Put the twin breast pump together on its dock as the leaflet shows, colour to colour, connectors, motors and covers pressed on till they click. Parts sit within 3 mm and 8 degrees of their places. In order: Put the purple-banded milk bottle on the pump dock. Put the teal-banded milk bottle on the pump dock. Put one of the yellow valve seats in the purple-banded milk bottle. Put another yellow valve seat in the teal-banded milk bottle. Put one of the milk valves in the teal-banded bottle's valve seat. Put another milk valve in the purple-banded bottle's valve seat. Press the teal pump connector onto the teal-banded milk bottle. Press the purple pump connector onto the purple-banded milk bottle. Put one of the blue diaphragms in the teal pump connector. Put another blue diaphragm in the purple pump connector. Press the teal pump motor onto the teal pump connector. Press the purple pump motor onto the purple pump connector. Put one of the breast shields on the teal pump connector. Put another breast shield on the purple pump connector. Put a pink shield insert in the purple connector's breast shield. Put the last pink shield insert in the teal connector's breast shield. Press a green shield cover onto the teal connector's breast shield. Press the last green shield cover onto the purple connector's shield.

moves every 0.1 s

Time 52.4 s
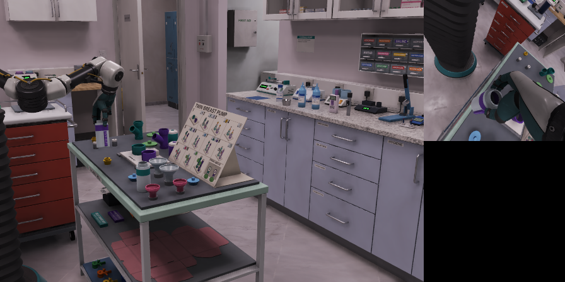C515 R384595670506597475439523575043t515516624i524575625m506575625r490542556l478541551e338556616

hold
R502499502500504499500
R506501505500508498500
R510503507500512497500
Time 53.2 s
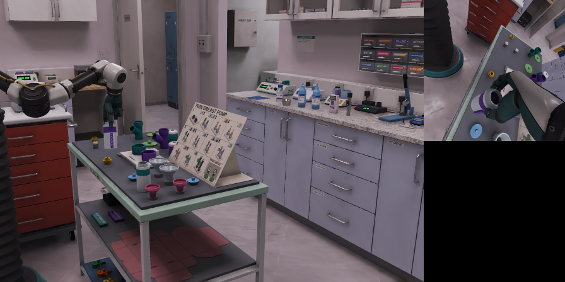C515 R392598675504596474466526590043t515516624i524575625m506575625r490542556l478541551e338562622

R516506512500519496500
R516505512501519496500
R516504512501520497500
R517504513502520497500
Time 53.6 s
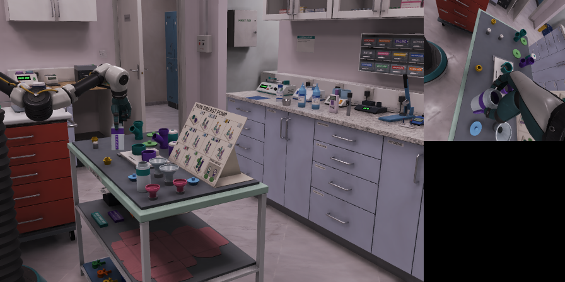C515 R399601679500597474493526596043t516517624i524576625m506575625r490543556l478541551e338566627

R516504514502520497500
R516504514502519497500
R515504514502519497500
R515503515502520497500
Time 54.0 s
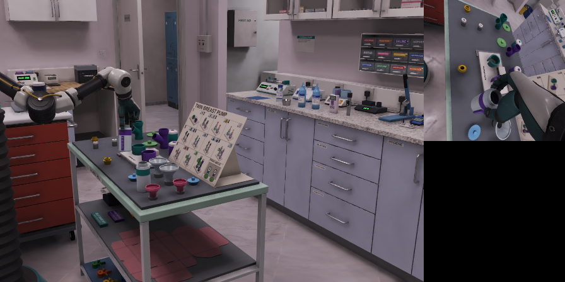C515 R406603685497597477520523595043t516517624i524576625m506575625r490543556l478541551e338570634

R515503515503520497500
R515502516503519497500t501529493i499484497
R514502516503519497500
R514501517504519497500
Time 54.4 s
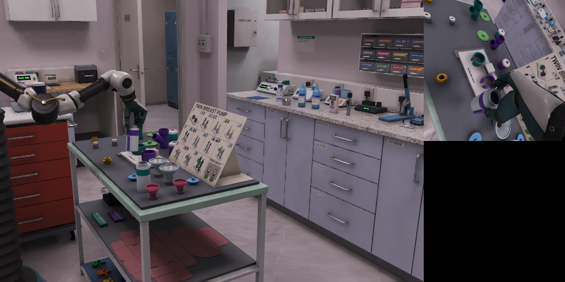C515 R413605692495598483546518587043t515517624i525575625m506575625r490543556l478541551e338574642

R514502518504519497500
R513501519504519496500
R512500520504519496500
R511499519505518496500
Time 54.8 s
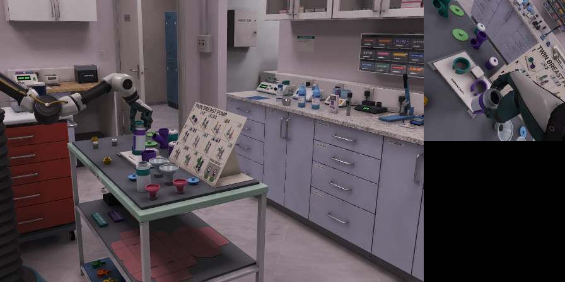C515 R419606700495599490568511572043t515517624i525575625m506575625r490543556l478541551e336576651

R510499519505517497500
R509499518504514497500
R508499517504513497500
R506500515504511497500
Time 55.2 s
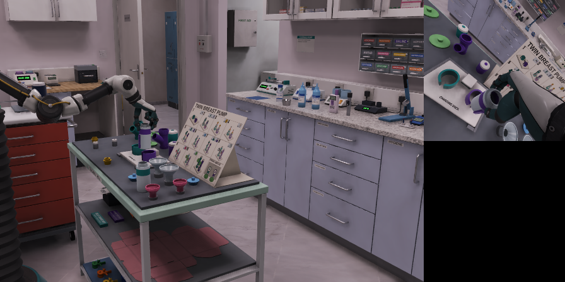C515 R423607707497600497582504558043t515517624i525575625m506575625r490543556l478541551e335578660

R504500512503509497500
R502503509502506498500
R500504506501504498500
R499503503
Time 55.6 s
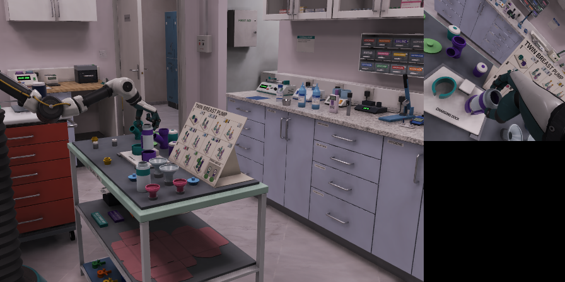C515 R424609711500600500586500551043t515517624i525575625m506575625r490543556l478541551e334579664

hold
hold
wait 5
R499501499501501501500
R500505498502502501500
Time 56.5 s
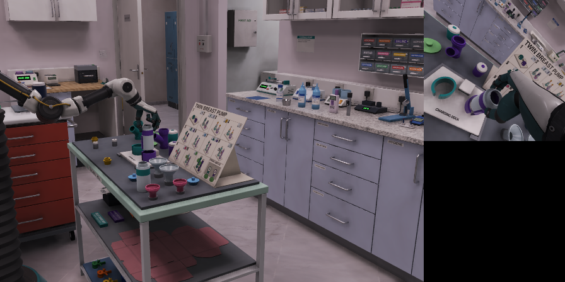C515 R424609711500600500586500550043t515517624i525575625m506575625r490543556l478541551e334579664

R500507499t503529493i497484497
R499506499
R498505500
R498506500
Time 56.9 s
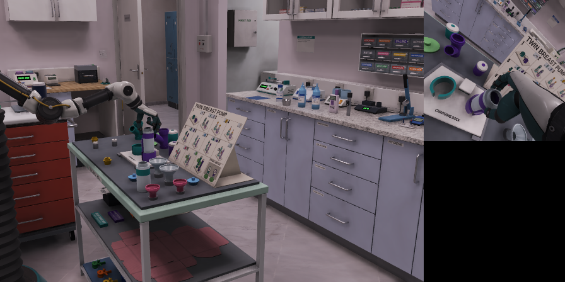C515 R425613710499600502587500549043t516517624i524576625m506575625r490543556l478541551e333580663

R498510500
R498515500
R498518500
R498518500
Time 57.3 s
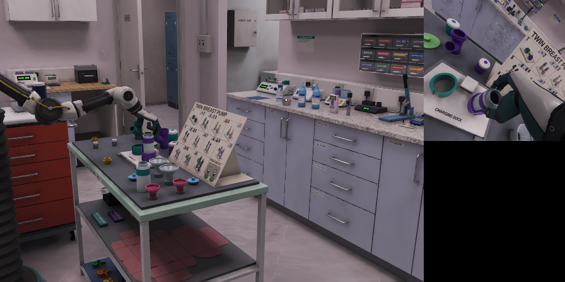C515 R425619711499600501587500549043t516517624i524576625m506575625r490543556l478541551e332581664

R499511500
hold
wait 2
Rt501515498i499492499m500493499
R498497500t500499500i500499500m500499500
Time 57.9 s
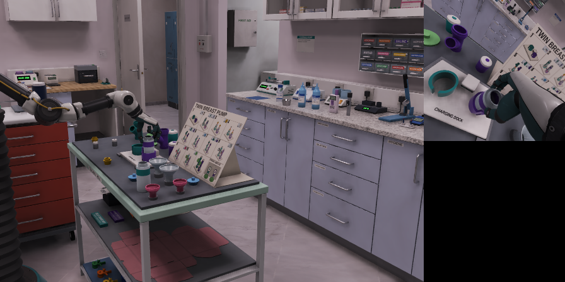C515 R425622711499600501587500549044t516516624i524576625m506575625r490543556l478541551e332581665

Rt500498500i500502500m500502500
Rt500497500i500504500m500504500
Rt500492500i500511500m500511500r500499502l500499501
Rt500488500i500514500m500514500r500497503l501497503
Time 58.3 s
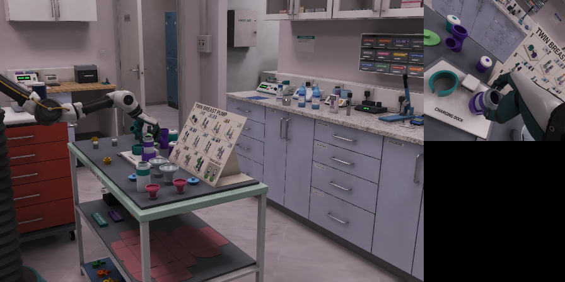C515 R425622711499600501587500549053t515512625i524581626m506580626r490543556l478541551e332581664

Rt500491500i500509500m500510500r500498506l501498505
Rt500496500r500499504
R499492499t500497500i500503500m500503500r500500503
R498482499r500500502l500501503
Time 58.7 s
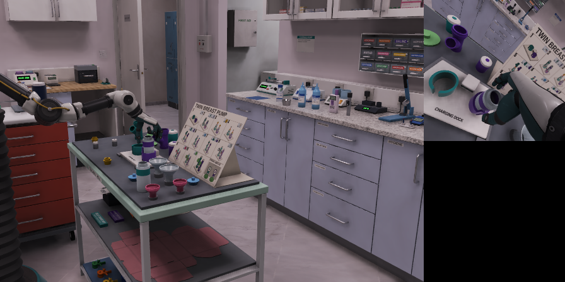C515 R425622711499600501587500549072t515503625i524590626m506590626r490541561l479539556e332581664

R499475494500500500500r500500502
R501475484500500501500r500500502l500500503
R504482470499499503500r500500502
R505491456499498504500r500500502
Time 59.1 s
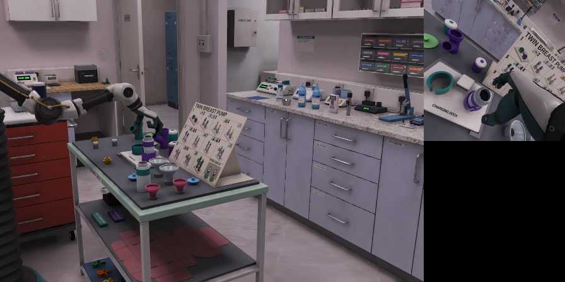C515 R426613705498600501587502550076t515501625i524593626m506592626r490540564l478539559e334579659

R505499447499497504500r500500502
R504501443500497504500
R503500443500497504500
R502499444500497503500
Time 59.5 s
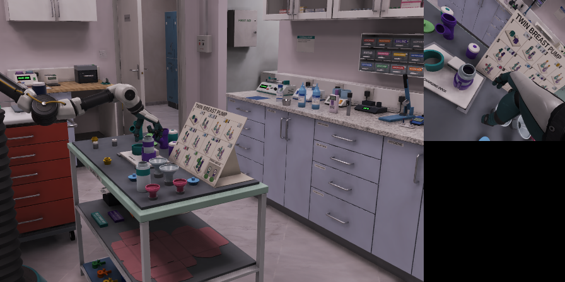C515 R428614682492600500584507553076t515501625i524593626m506592626r490540566l478539559e337574641

R501500444500497503500
R500501444500497502500
R500501444500497501500
R500501444
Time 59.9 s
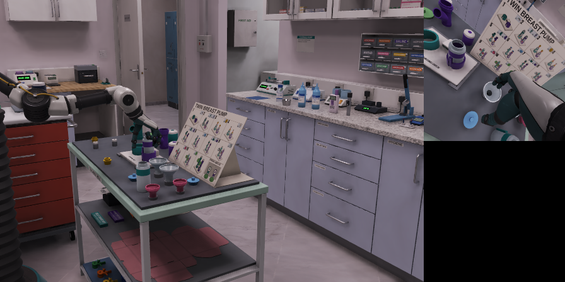C515 R429615660489599500582509557076t515501625i524593626m506592626r490540566l478539559e337566625

R500499445500499499500
R501498449501500498500
R501496456501500497500
R502495461500501496500
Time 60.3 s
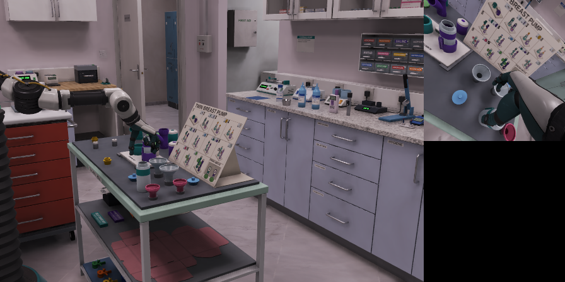C515 R430615639491600500581507558076t515501625i524593626m506592626r490540566l478539559e336556613

R502495467499501495500
R501496473499501495500
R500500480500501495500
R499504489500501496500
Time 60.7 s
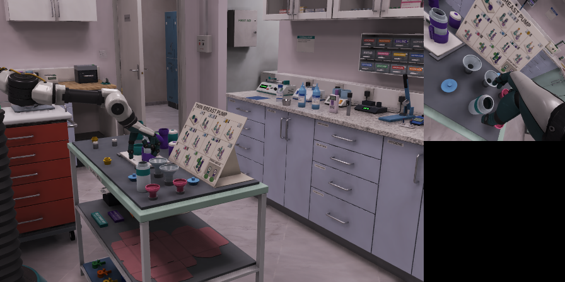C515 R432615627498600500582502557076t515501625i524593626m506592626r490540566l478539559e335549607

R497505496500501498500
hold
R497499501
hold
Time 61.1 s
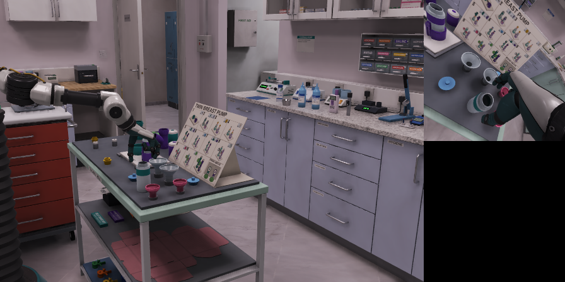C515 R432616626500600500583500556076t515501625i524593626m506592626r490540566l478539559e335549607

hold
hold
hold
R496498501
R495498502
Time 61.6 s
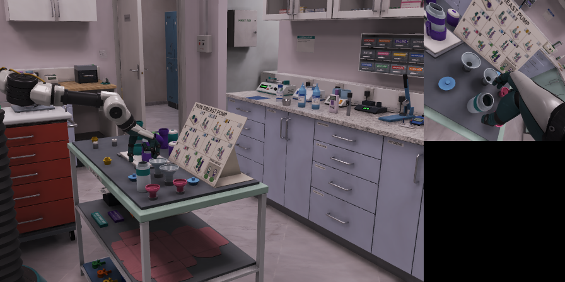C515 R432617626500600500583500556076t515501625i524593626m506592626r490540566l478539559e335550607

R496497502
hold
hold
hold
R497508500t500504500i500496500m500495500
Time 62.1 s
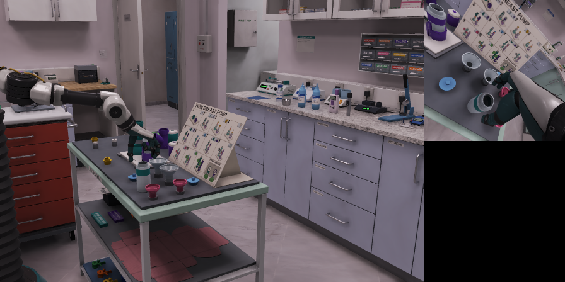C515 R432616627500600500583500556076t515501625i524593626m506592626r490540566l478539559e335549606

R497517500
R496522501
R497518501t500504500i500496500m500495500
R497511501m500495500
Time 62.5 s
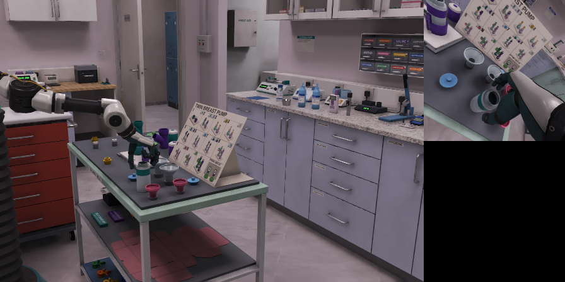C515 R432624626499600500583500556067t515505625i524588626m506586626r490540566l478539559e334557610

Rt500504500i500496500m500495500
R497498501t499504500i500496500m500495500
Ri500496500m500494500
R497499501t500504500i500496500m500494500
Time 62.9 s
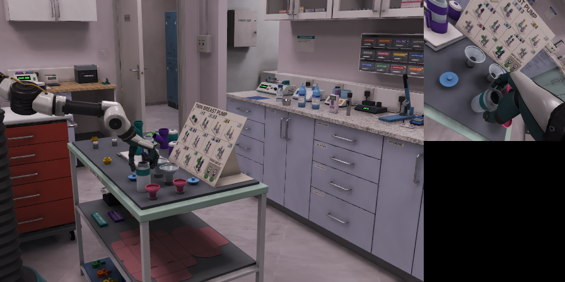C515 R432626626500600500583500556057t515509625i524583626m506580626r490540566l478539559e334558611

Rt500504500i500495500m500494500
Rt500504500i500495500m500494500
Rt500504500i500495500m500494500
Rt500499500i500494500m500499500
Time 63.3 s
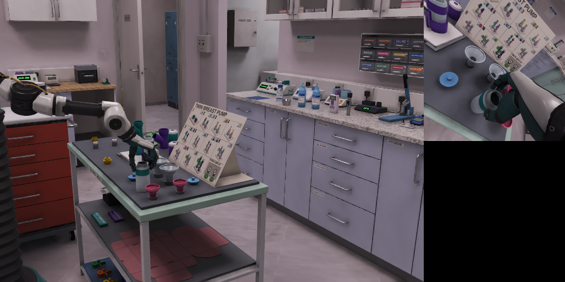C515 R432626627500600500583500556048t515512625i524577626m506574626r490540566l478539559e334558612

R497497500i500494500
R497496500i500494500
Ri500494500
Rt501512499i499495499m500494498r500500499
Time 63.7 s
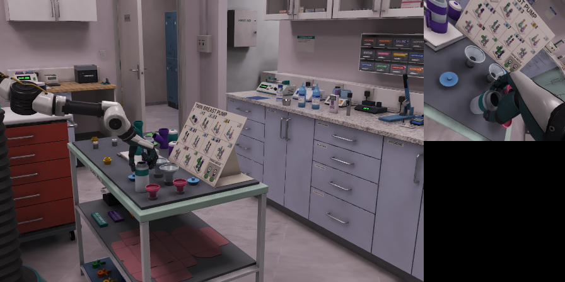C515 R432626626500600500583500556048t515510625i524572626m506574626r490540566l478539559e334558611

Rt502524496i499491497m500489496r500500497l500500497
Rt502533493i498487496m500486495l501500497
Rr500500497
R497496502t502531493i498484496m500485495r500500497l501501498
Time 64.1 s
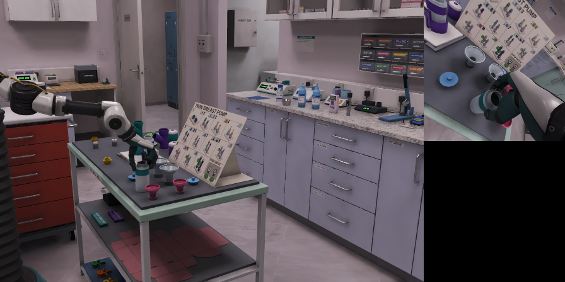C515 R432626626500600500583500556043t515513624i524571625m506572625r490540563l479539557e334558611

R497489506500499501500l501501498
R496481511500498503500r500500497l500500498
R494477522501495505500t502527495i498486497m500486496r500500497l500500498
R490479533501493505500t501522497i498489498m500489497l500500498
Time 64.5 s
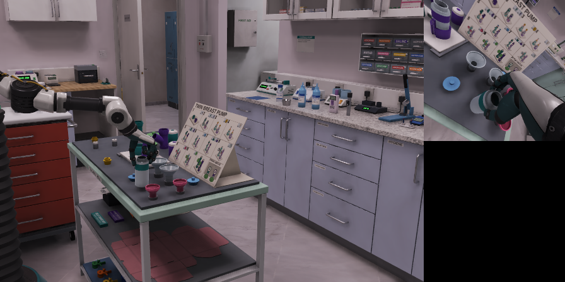C515 R431621631496600500581503558043t515513624i524571625m506572625r490540559l479540554e335556611

R486482543501491505500r500501497l500501498
R482483548500490505500l500501498
R479484551500489505500t502523496
R477486551500490504500r499501499l500501499
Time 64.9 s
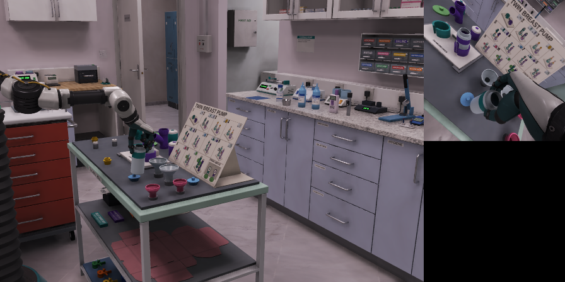C515 R425615649489599500572508569044t515513625i524571626m506572625r491541557l478541552e336557613

R476487551500490503500t502526495i499487497m499487496
R475487552500490503500t502523496i499489497m499489497r499502499
R476487552500491502500
R477486552500492501500
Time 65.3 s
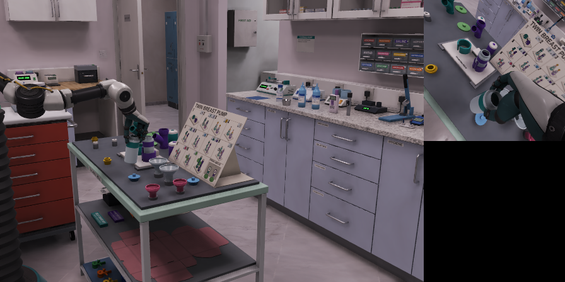C515 R416610670485599498562511578043t515513625i524571625m506572625r490543556l478542551e336563618

R478485552500492499500t502525495i498487497m500487496
R479484552500493498500t502528494i498486496m500486495
R479484552501494497500t502531493i498485496m500485495
R480484552501495497500
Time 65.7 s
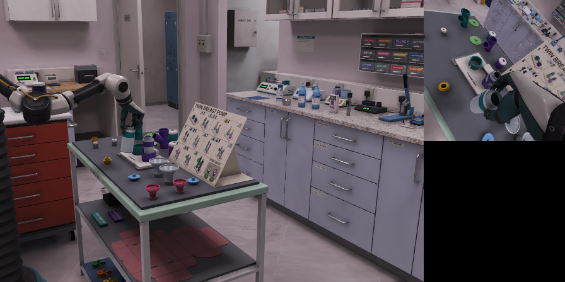C515 R408604691488599496554510584043t515513624i524571625m506572625r490543556l478542551e336572630

R480485552501496496500
R480485553501496496500
R482486552502497495500
R486487552502499495500
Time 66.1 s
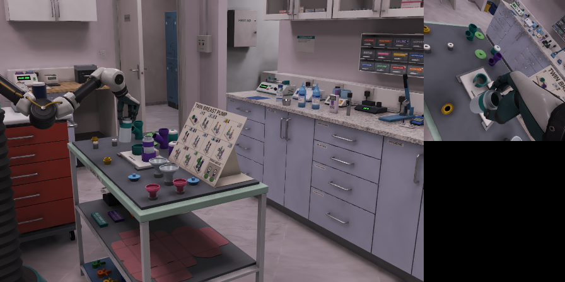C515 R401599712494600498550505587043t515513624i524571625m506572625r490543556l478542551e334580648

R496494549502500496500
R506502544502500497500
R513511536502500498500
R515516527501500498500
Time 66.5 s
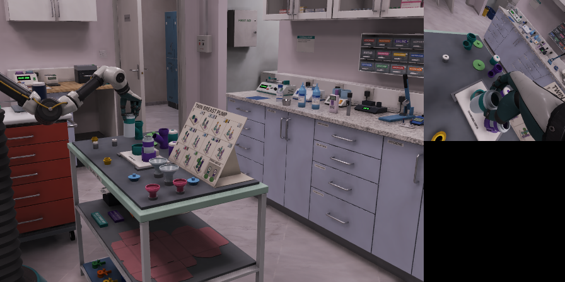C515 R402600730498600500550501587043t515513624i524571625m506572625r490543556l478542551e331581669

R513517519
R510516513
R507514508500499499500
R504510505
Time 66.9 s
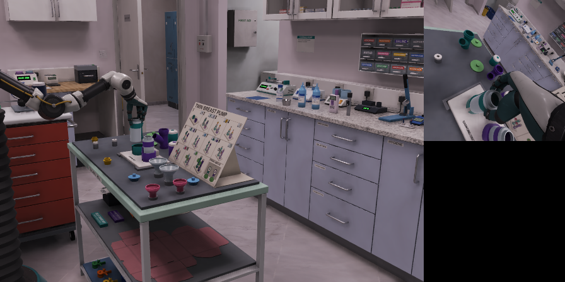C515 R408607737499600500549500587043t515513624i524571625m506572625r490543556l478542551e331578677

R501505502t501527495i498487497m500487496
Rt501522496i499489498m500489497
hold
R499498499
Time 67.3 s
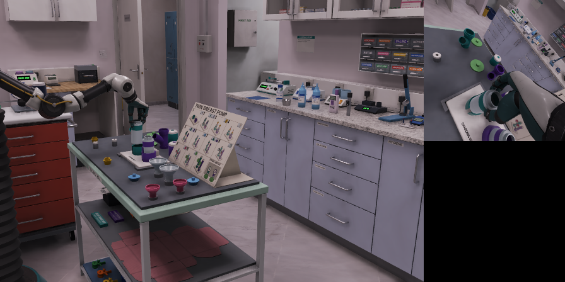C515 R408609737499600500549500587043t515513624i524571626m506572626r490543556l478542551e331578677

hold
R499498500499500499500
hold
hold
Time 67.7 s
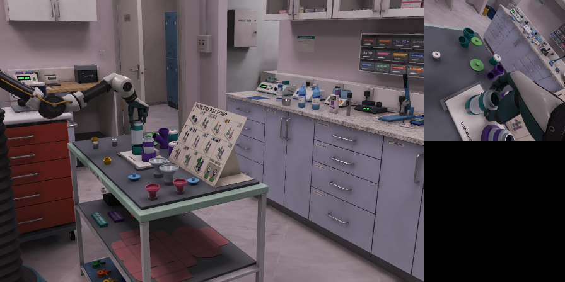C515 R408609737500600499549501587043t515513624i525571626m506572626r490543556l478542551e330578678

hold
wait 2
R500498499
hold
hold
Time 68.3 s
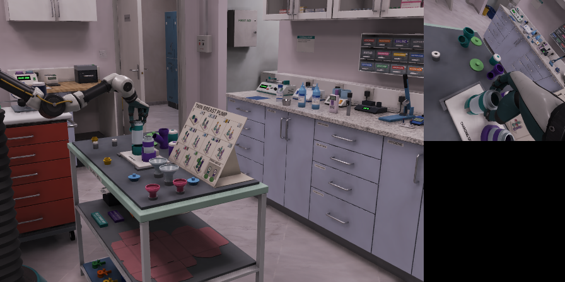C515 R409609737500600499549501587043t515513624i525571626m506572626r490543556l478542551e331578678

hold
R498501501500497498500
R499505503501494496500
R499507503501494497500
R499506501
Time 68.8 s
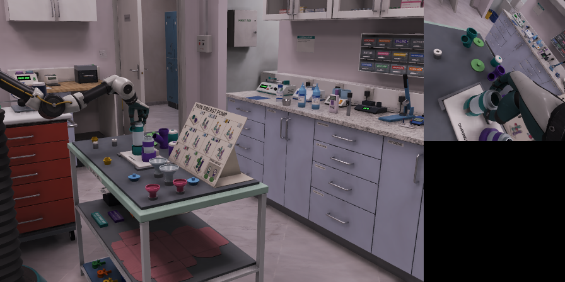C515 R409611738503600500544498590043t515513624i525571626m506572626r490543556l478542551e330578678

R498505500
R498506500
R498510500
R498515500
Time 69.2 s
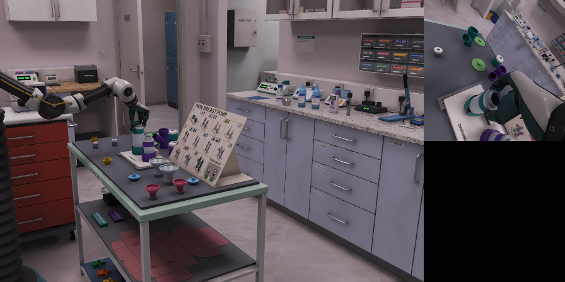C515 R409614738504600501543498590043t515512624i524570626m506571625r490543556l478542551e330578678

R497522500t502527495i498489497m500488496
R497527501t503531494i498489497
R498521502t504534493i498490497m500487496
R497516502499500501500t503533493i499490497
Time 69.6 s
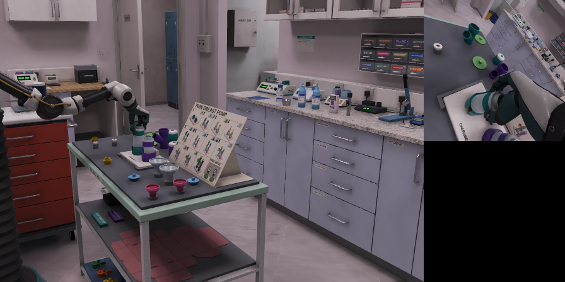C515 R409618737505600501543497590042t514510624i523565624m506569624r490543556l478542551e330579678

Ri499491498
hold
hold
R496510504495503500500
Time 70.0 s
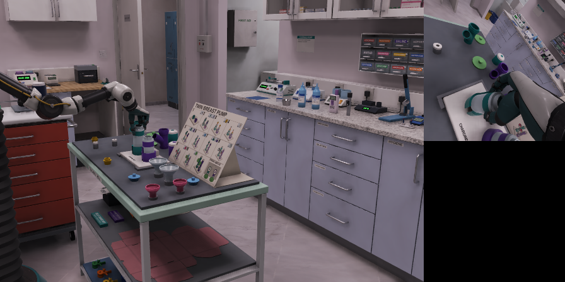C515 R410618738505600501543497590042t514509624i524564623m506568624r490543556l478542551e330579678

R496506505491506498500
R495502507488508497500
R496497506489508497500
R496490505492505498500
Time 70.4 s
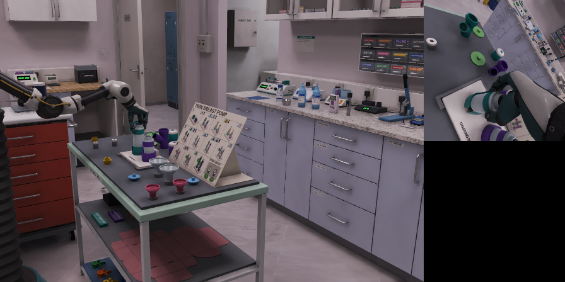C515 R409617739508599489551505586042t512511624i524566624m507570625r490543556l478542551e326580684

R497484503t506532494i498490497m499486495
R498485501t504527496i498489497m499486495
Rt502522498i498491498m499488496
R497496499
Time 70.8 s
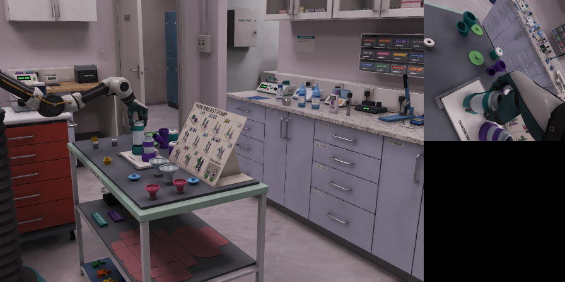C515 R409613740509599485553508585042t515512624i524567625m506571625r490543556l478542551e326578686

Rt501522497
hold
R499499500501503500500
R499501500502507500500
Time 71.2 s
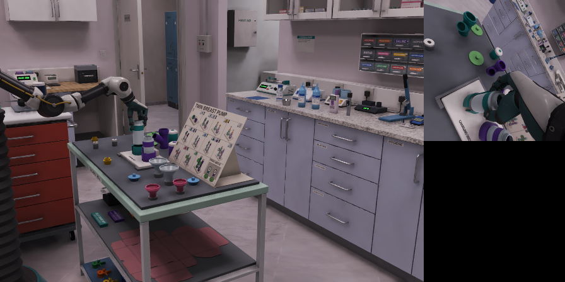C515 R409613740509599485554508584042t515512625i524568625m506571625r490543556l478542551e326579686

R498504499502507500500t500522497
R498505499501504499500
R498505499
R498505500
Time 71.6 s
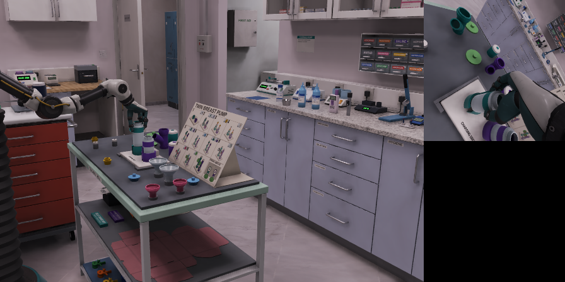C515 R408616740508599487559506580042t514512625i524568625m506571625r490543556l478542551e325580685

R498508500
R499513500t499522497
R498519500t500524496i499490497
R498527500t501529495m500489496
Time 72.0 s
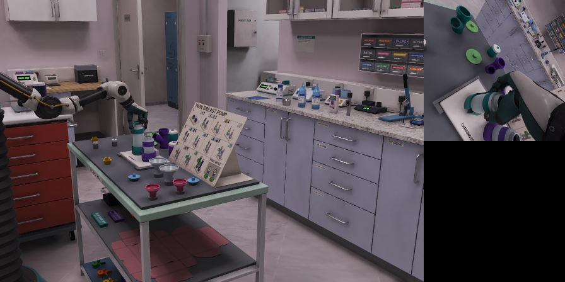C515 R409617740510599488560504580042t513509624i523564624m505568624r490543556l478542551e324581685

R498530499499500502500t504534494m500490497
R498529499t505537493i499494499m500491497
hold
Ri499497501
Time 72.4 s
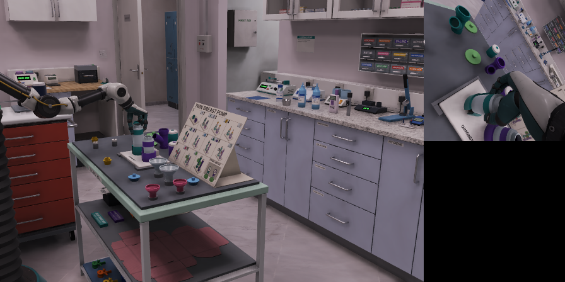C515 R409618740511599489560502580042t512505624i522560621m505565623r490543556l478542551e325580685

hold
R497525499
R498515501495500502500
R498504503493501502500
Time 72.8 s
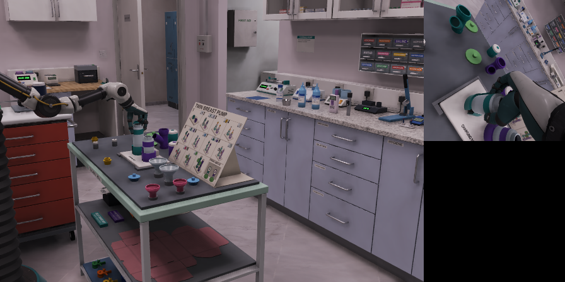C515 R409618740510599486560505580041t512507624i522561622m505566623r490543556l478542551e325580686

R499494504493501501500
R499486503
R498486502t504533494i499490497m500487495
R498488500t503530495i499486496m500484494
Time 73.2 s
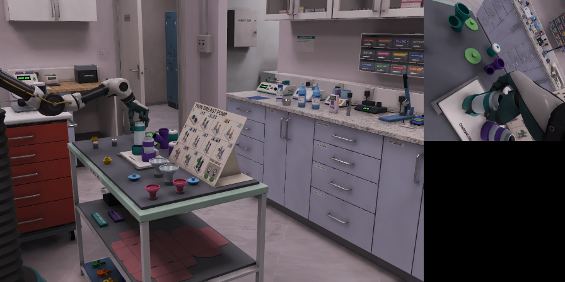C515 R409615742509598482561509579042t514512624i523567625m505571626r490543556l478542551e325578689

R496494499t502521497i499489497m500487495
Ri499490497
Rt501521497
hold
